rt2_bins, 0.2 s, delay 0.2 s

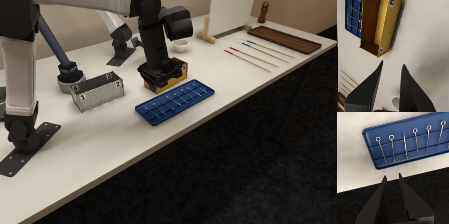R 367 -70 117, 15 6 -99, 55 83 13, 22. L 250 220 144, 42 -17 -89, -81 38 -45, 35. Camera 567 -597 489, -22 73 -64, 96 29 0

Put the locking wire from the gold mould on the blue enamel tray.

0 127 127 128 128 129 128 179 128 128 128 128 128 128 135
